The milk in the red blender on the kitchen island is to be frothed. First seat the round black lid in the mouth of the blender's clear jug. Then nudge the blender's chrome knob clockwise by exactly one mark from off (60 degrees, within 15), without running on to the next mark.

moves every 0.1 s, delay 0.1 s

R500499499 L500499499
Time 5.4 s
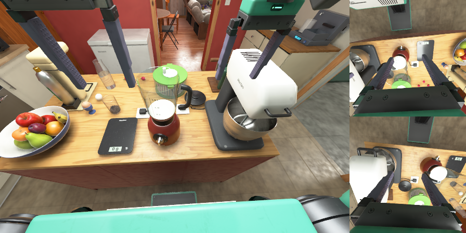C553 R535548318500600500400500495080e583510265 L465537297500600500400500495080e412504255

R500501502501500501500
R499504507502500502500 L500500498
R498510517503501502500
R497518528503501502500
R496526536504501502500
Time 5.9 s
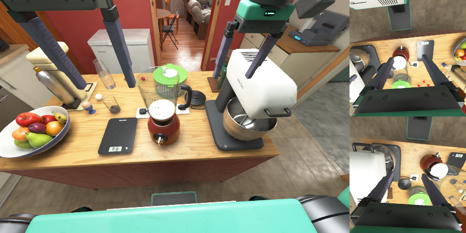C553 R535551324497600503400498496080e583511267 L465537297500600500400500495080e412504255

R495531540505501502500e492507518
R495533542505502502500e490507519
R495534541505502501500e489508521
R495535540506501501500e488510522
R495535540506501501500
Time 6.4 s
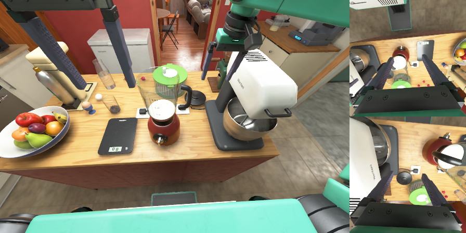C553 R532568345495599509400495498080e579514277 L465538296500600500400500495080e412504255

R495535540506501501500
R495537540506501500500
R495538539506502500500
R495538538506502500500e479518522
R495538538507502500500e477520521
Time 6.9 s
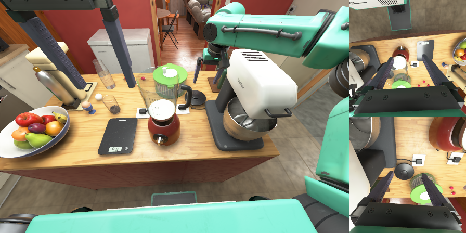C553 R530588366495598518400495500080e571523289 L465537296500600500400500495080e412504254

R496538537507502499500e477524520
R497539536507501499500e476528519
R497540535508501499500
R497541534509502499500
R498542533510502498500
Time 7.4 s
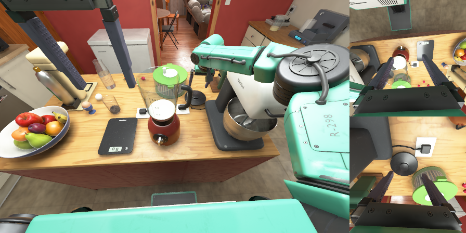C553 R528611388497595530400496503080e556539300 L465537296500600500400500495080e412504254

R499542528510502497500
R500540523510503497500
R501532516509502498500
R502521508507501499500
R502510503505501499500
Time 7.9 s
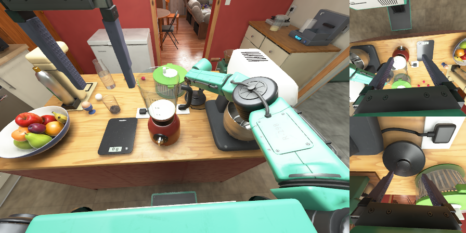C553 R528629398502590543400500506080e546554303 L465537296500600500400500495080e412504254

hold
R500500498
R500499498
hold
hold
hold
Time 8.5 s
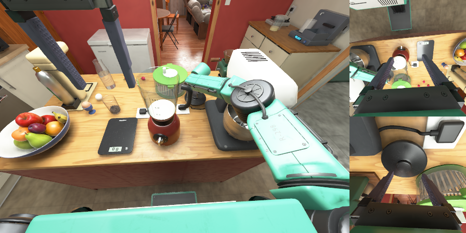C553 R528631399503589545400500506080e546556303 L465537296500600500400500495080e412504254

R501497496e506501499
R501497495
hold
hold
hold
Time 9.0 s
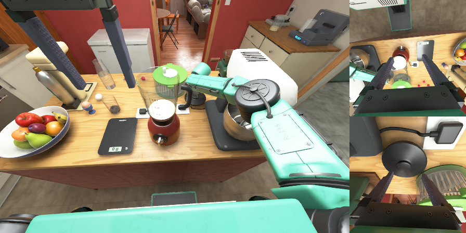C553 R528631399503589545400500507080e548556303 L465537296500600500400500495080e412504254

R504503500
R509509501
R509516500
R507519499
R503514498
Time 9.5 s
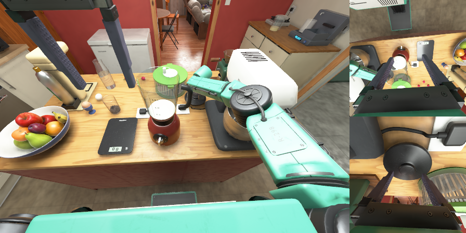C553 R531636399503589545400500507080e547560302 L465537296500600500400500495080e412504254

R501507498
R501502497
hold
hold
R501499498500500500460
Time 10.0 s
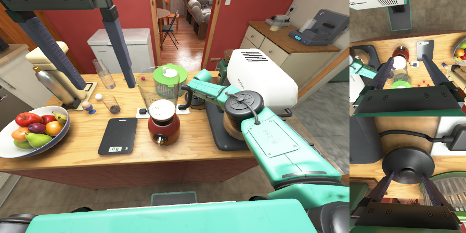C553 R532639400503589545400500506080e544564302 L465537296500600500400500495080e412504254

R500499498500500500460
R499499497500500500460
R500498497500500500460
R501497497500500500490
R500492497501500500490
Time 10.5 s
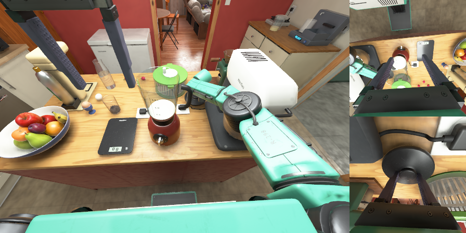C553 R531639400503589545400500506051e543564302 L465537296500600500400500495080e412504254

R499484497501500500490
R497471495
R495458494
R493449492
R490445491
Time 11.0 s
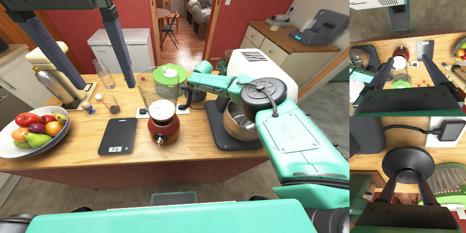C553 R530626399503589546400500507051e551554302 L465537296500600500400500495080e412504254

R489444490
R489444489499499500500
R489445488
R488445487500499500500e500474494
R488445485500499501500e499473493
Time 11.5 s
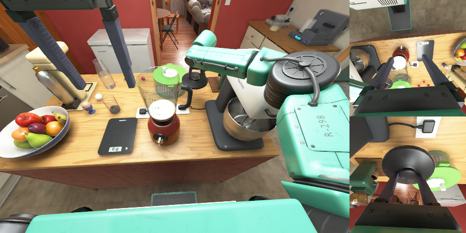C553 R524597394503589546400500506051e556539300 L465537296500600500400500495080e412504254

R487446483500498500500e498475492
R486447481500498500500e497478492
R485449479500498500500e496479491
R485450476499497500500e496479490
R484452473499496500500e498480489 L500499499
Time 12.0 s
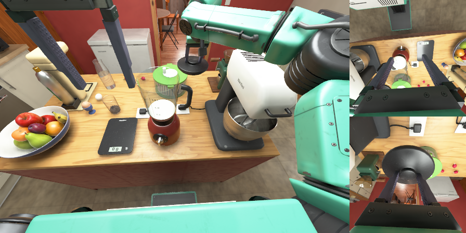C553 R516567384501589546400500501051e557523294 L465537296500600500400500495080e412504254

R483455469500496500500e500481488
R481458465500495500500e501482487
R479463461499493500500e503483486
R477469457499492501500e505484486
R475477454499490501500e507487486
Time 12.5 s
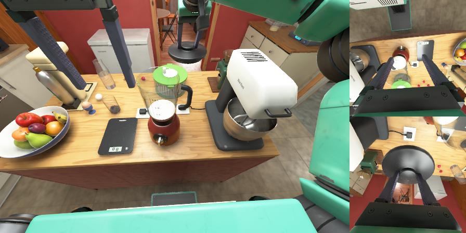C553 R507548368497589546400500492051e558515288 L465537296500600500400500495080e412504254

R473484452499488500500e508490487
R470492451499486500500e507492490
R468499452499485500500e505494492
R467505457499484500500e502497496
R469507463499484500500e500499499
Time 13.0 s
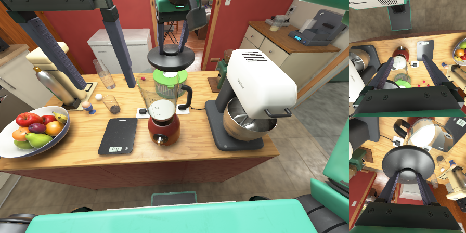C553 R490544341485589543406501467051e562509281 L465537296500600500400500495080e412504255

R476506474499488501500e499500500
R485504484500493501500
R493502492500496500500
hold
hold
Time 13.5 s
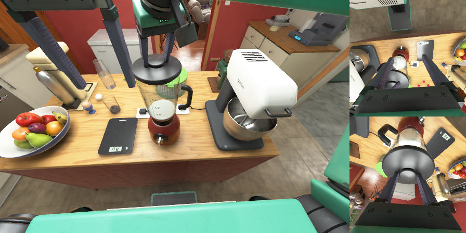C553 R482546334480589541411501455051e562508281 L465537297500600500400500495080e412504255

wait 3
R501499499
hold
hold
R501506499
R501512498
R501514498
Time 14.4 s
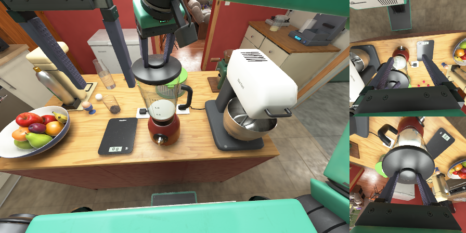C553 R482547334480589541411501455051e562509282 L465537296500600500400500495080e412504255

R500514499
R500512500
R500511499
R500510499
R500513500499500500500
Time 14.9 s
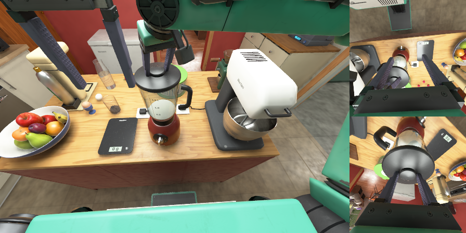C553 R482553334479589541411500455051e564510283 L465537297500600500400500495080e412504255

hold
hold
R500510500
hold
R500509500
R501506499
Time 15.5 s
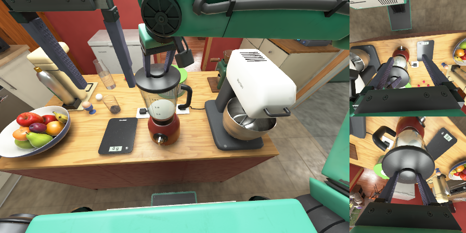C553 R482554335479588542411500455050e564511284 L465537297500600500400500495080e412504256

R501502499498500499530
R501501498
hold
hold
R501499498 L500500497
